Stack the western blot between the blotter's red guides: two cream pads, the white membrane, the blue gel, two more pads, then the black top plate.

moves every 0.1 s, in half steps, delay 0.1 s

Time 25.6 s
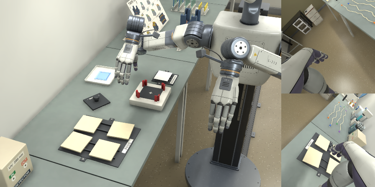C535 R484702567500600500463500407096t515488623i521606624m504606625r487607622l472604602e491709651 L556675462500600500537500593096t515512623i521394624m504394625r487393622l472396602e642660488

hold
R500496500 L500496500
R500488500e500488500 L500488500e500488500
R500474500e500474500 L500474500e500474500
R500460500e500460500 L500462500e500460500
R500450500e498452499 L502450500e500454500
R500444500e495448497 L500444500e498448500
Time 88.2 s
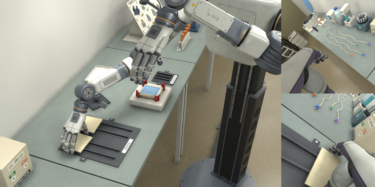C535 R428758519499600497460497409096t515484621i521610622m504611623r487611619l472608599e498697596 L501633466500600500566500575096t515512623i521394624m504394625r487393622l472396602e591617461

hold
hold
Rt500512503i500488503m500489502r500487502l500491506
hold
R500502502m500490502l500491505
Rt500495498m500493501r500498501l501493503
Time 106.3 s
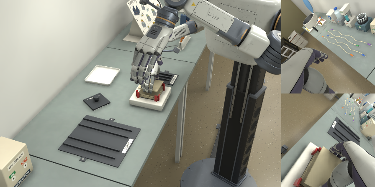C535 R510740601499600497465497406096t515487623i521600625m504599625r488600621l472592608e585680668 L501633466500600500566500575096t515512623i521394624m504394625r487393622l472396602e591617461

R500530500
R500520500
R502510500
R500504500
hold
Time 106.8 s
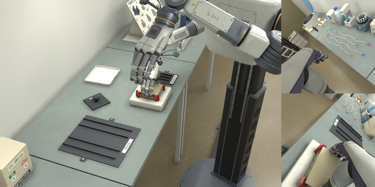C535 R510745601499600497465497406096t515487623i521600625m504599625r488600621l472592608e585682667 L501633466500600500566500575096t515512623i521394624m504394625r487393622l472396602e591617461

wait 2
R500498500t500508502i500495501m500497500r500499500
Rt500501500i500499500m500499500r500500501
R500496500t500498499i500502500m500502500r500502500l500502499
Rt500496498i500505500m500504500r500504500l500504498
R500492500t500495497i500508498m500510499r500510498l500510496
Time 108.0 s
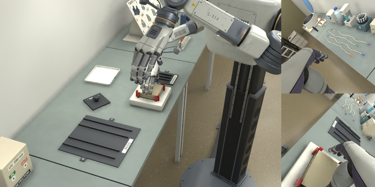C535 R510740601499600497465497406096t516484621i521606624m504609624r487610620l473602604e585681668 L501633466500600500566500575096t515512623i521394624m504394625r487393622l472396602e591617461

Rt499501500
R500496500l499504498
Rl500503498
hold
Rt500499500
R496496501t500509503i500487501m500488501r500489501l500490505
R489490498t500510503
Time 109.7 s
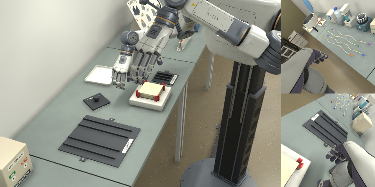C535 R473735599500600498464498407055t515510625i521581626m504581626r488581621l473583609e549693665 L501633466500600500566500575096t515512623i521394624m504394625r487393622l472396602e591617461

R383512493t499500500i501500500m500499500
R386522494t500501500
R404536496m500501500
R427550497
R458552498
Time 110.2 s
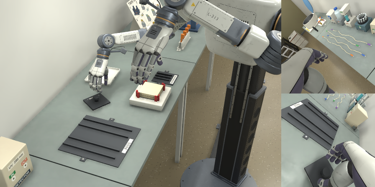C535 R445739598501600499463500407052t515513625i521580626m504580626r488581621l473583609e524693658 L501633466500600500566500575096t515512623i521394624m504394625r487393622l472396602e591617461

R481542498
R496526499
hold
hold
R500500500
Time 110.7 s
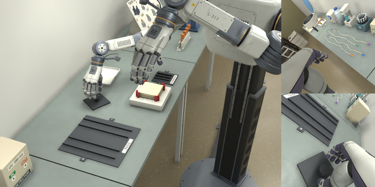C535 R440747598500600500463500407052t515513625i521581626m504581626r488581621l473583609e520695653 L501633466500600500566500575096t515512623i521394624m504394625r487393622l472396602e591617461

hold
R500502500t500506500i500494500m500494500r500494500l500495500
R497512497t500512500i500488500m500488500r500488500l500489500
R497522495502500500500t500512500i500488500m500488500r500488500l500489500
R497530495t500511500i500487500m500487500r500488500l500490500
R498530499t500510500i500493500m500494500r500490500l500489500
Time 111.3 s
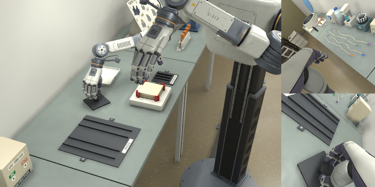C535 R439750597500600500463500407030t515524625i521569626m504569626r488570621l473572609e520695652 L501633466500600500566500575096t515512623i521394624m504394625r487393622l472396602e591617461

R500522500t500501500i500493500m500494500r500495500l500495500
Rt500505498i499497499m500498499r500495500l500494500
Rt501513496i499493498m500496498
Rt502523493i499491496m500495497
Rt502523493i499490497
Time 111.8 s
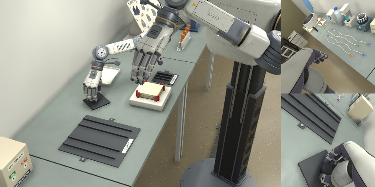C535 R439753597500600500463500407024t515526624i521564626m504565625r488560622l473563610e520696651 L501633466500600500566500575096t515512623i521394624m504394625r487393622l472396602e591617461

R500504500t502523493i499488496m501493498r500498500l500498500
Rm501492498
R500502500t502521494
R500494500
R500480500
R500452500t501518495i500489497m500493498
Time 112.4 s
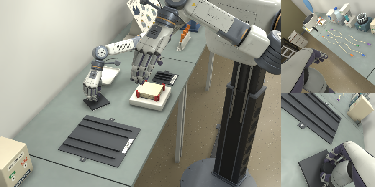C535 R439753597500600500463500407023t515527624i521565626m504566626r488558622l472560610e520696651 L501633466500600500566500575096t515512623i521394624m504394625r487393622l472396602e591617461

R502424500t501516495i500490497
R508408500t501518495i499489497e499480523
R521408503500496500500t500516495i499490497m501493497
R548426505500490500500t501518495i499489497m501492497
R578448508500484500500t501520494i499487496
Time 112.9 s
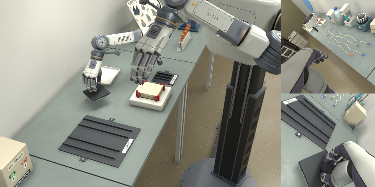C535 R441737597500600500464500407023t515527624i521565626m503566626r488558622l473560610e520692656 L501633466500600500566500575096t515512623i521394624m504394625r487393622l472396602e591617461

R605474510500478500500t501521494m501491497
R616486511500472500500
R624496512500468500500
R622498510500466498500
R622500512500466498500
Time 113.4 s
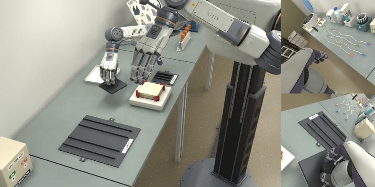C535 R464729599499600501482500402023t515527624i521565626m504566626r488558622l473560610e535690665 L501633466500600500566500575096t515512623i521394624m504394625r487393622l472396602e591617461

R620500511500466498500
R622502512500468498500
R620502511500470500500
R610504511500476498500
R592506507500482498500
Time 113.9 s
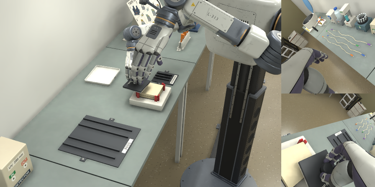C535 R494730602499600500509500400023t515527624i521565626m504566626r488558622l473560610e555686672 L501633466500600500566500575096t515512623i521394624m504394625r487393622l472396602e591617461

R563508506500488498500
R540510503
R515506503
hold
R500500500
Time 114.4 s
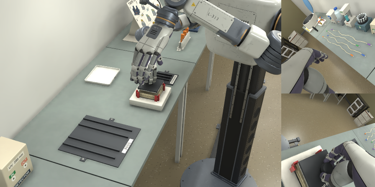C535 R508732603500600500518500402023t515527624i521565626m504566626r488558622l473560610e566682673 L501633466500600500566500575096t515512623i521394624m504394625r487393622l472396602e591617461

hold
hold
R498502499500498500500
R498508499
R498516499
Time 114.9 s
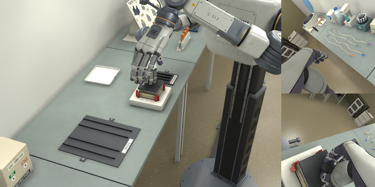C535 R508732603500600500519500402023t515527624i521565626m504566626r488558622l473560610e566682673 L501633466500600500566500575096t515512623i521394624m504394625r487393622l472396602e591617461

R498520500500498500500
R500518500
R500512500
hold
R500502500
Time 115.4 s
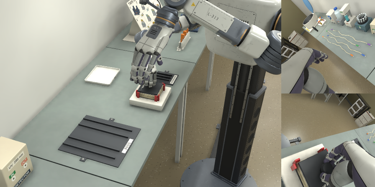C535 R508736603500600500520500402023t515527624i521564626m504566626r488558622l473560610e565683673 L501633466500600500566500575096t515512623i521394624m504394625r487393622l472396602e591617461

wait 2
Rt501511497i500494498m500495498
Rt500501500i500499500m500499500
Rt500498500i500502500m500502500r500502500l500502500
R500498498t500496500i500504500m500504500r500505500l500505500
R500490500t500491499i500511499m500508499r500517500l500515500
R500480500t500478499i500522499m500521499r500523500l500524500
R500460500i500521500m500518500r500520501l498524499e499496504
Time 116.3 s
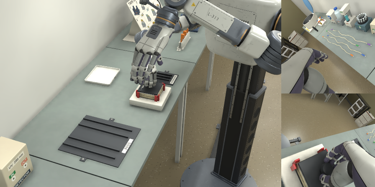C535 R508736603500600500520500402033t515522624i521569625m504570626r487564622l472566610e565683673 L501633466500600500566500575096t515512623i521394624m504394625r487393622l472396602e591617461

R502442500t500487500i500513500m500514500r500513500l500516498e503506495
R508420498t500497500r500510500e508512490
R518410496e506508492
R527418494e511514487
R531434493e513516485
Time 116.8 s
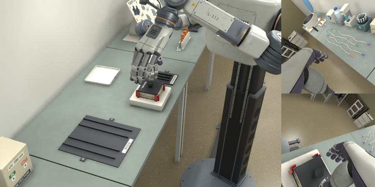C535 R509721603500600500520500402071t515504624i522589625m503589626r487589622l472591608e566684672 L501633466500600500566500575096t515512623i521394624m504394625r487393622l472396602e591617461

R525460494e511512487
R514480497
hold
hold
hold
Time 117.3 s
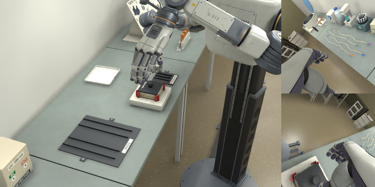C535 R514711602500600500520500402071t515504624i522589625m503590626r487590622l472591608e568686670 L501633466500600500566500575096t515512623i521394624m504394625r487393622l472396602e591617461

hold
hold
hold
hold
hold
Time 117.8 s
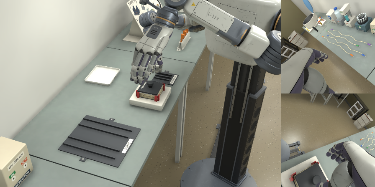C535 R514711602500600500520500402071t515504624i522589625m503590626r487590622l472591608e568686670 L501633466500600500566500575096t515512623i521394624m504394625r487393622l472396602e591617461

hold
hold
hold
hold
hold
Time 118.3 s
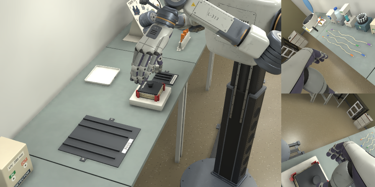C535 R514711602500600500520500402071t515504624i522589625m503590626r487590622l472591608e568686670 L501633466500600500566500575096t515512623i521394624m504394625r487393622l472396602e591617461

done
